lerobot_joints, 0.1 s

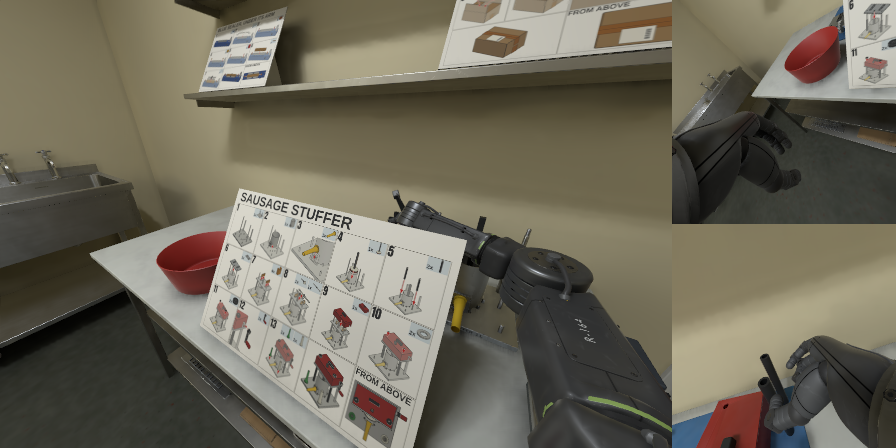R joints 93 62 -92 64 37 -48 133, 694 -576 160, 84 3 -54, 4 -100 1, 24, tips 13 14 90, 13 65 91, 5 37 63, -8 34 56, -18 33 50. L joints 129 68 -110 119 82 -74 52, 493 270 190, 0 0 -100, -100 0 0, 28, tips 12 -19 104, 20 -59 105, 5 -60 105, -8 -34 56, -18 -33 50. Torso joints 576. Base. Head -28 24. Camera 135 -43 480, 81 -42 -42, -46 -89 0
{"right_j1.pos": 92.6, "right_j2.pos": 61.8, "right_j3.pos": -92.2, "right_j4.pos": 64.1, "right_j5.pos": 36.6, "right_j6.pos": -48.3, "right_j7.pos": 132.7, "right_grip.pos": 30, "right_thumb_x.pos": 13.1, "right_thumb_y.pos": 13.6, "right_thumb_z.pos": 90.4, "right_index_x.pos": 13.5, "right_index_y.pos": 64.7, "right_index_z.pos": 91.5, "right_middle_x.pos": 5.2, "right_middle_y.pos": 36.5, "right_middle_z.pos": 62.6, "right_ring_x.pos": -8.2, "right_ring_y.pos": 33.9, "right_ring_z.pos": 55.7, "right_little_x.pos": -17.8, "right_little_y.pos": 32.6, "right_little_z.pos": 50.5, "left_j1.pos": 129.1, "left_j2.pos": 68.0, "left_j3.pos": -109.8, "left_j4.pos": 118.8, "left_j5.pos": 81.7, "left_j6.pos": -73.7, "left_j7.pos": 52.0, "left_grip.pos": 35, "left_thumb_x.pos": 12.0, "left_thumb_y.pos": -18.6, "left_thumb_z.pos": 104.2, "left_index_x.pos": 19.9, "left_index_y.pos": -59.3, "left_index_z.pos": 105.0, "left_middle_x.pos": 5.3, "left_middle_y.pos": -59.7, "left_middle_z.pos": 104.9, "left_ring_x.pos": -8.4, "left_ring_y.pos": -33.8, "left_ring_z.pos": 55.6, "left_little_x.pos": -18.1, "left_little_y.pos": -33.1, "left_little_z.pos": 49.5, "t1.pos": 576.4, "forward.pos": 0.0, "left.pos": 0.0, "turn_left.pos": 0.0, "pan.pos": -27.6, "tilt.pos": 24.5}

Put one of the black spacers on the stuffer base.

{"right_j1.pos": 92.4, "right_j2.pos": 61.0, "right_j3.pos": -92.1, "right_j4.pos": 62.8, "right_j5.pos": 35.9, "right_j6.pos": -48.6, "right_j7.pos": 134.2, "right_grip.pos": 30, "right_thumb_x.pos": 13.2, "right_thumb_y.pos": 13.5, "right_thumb_z.pos": 90.4, "right_index_x.pos": 12.7, "right_index_y.pos": 64.5, "right_index_z.pos": 91.3, "right_middle_x.pos": 5.2, "right_middle_y.pos": 37.3, "right_middle_z.pos": 61.8, "right_ring_x.pos": -8.2, "right_ring_y.pos": 33.9, "right_ring_z.pos": 55.7, "right_little_x.pos": -17.8, "right_little_y.pos": 32.7, "right_little_z.pos": 50.5, "left_j1.pos": 129.1, "left_j2.pos": 68.0, "left_j3.pos": -109.8, "left_j4.pos": 118.8, "left_j5.pos": 81.7, "left_j6.pos": -73.7, "left_j7.pos": 52.0, "left_grip.pos": 35, "left_thumb_x.pos": 12.1, "left_thumb_y.pos": -18.6, "left_thumb_z.pos": 104.2, "left_index_x.pos": 19.9, "left_index_y.pos": -59.3, "left_index_z.pos": 105.0, "left_middle_x.pos": 5.3, "left_middle_y.pos": -59.7, "left_middle_z.pos": 104.9, "left_ring_x.pos": -8.5, "left_ring_y.pos": -33.8, "left_ring_z.pos": 54.8, "left_little_x.pos": -17.9, "left_little_y.pos": -33.1, "left_little_z.pos": 49.2, "t1.pos": 576.4, "forward.pos": -0.1, "left.pos": -0.1, "turn_left.pos": 0.0, "pan.pos": -27.6, "tilt.pos": 24.5}
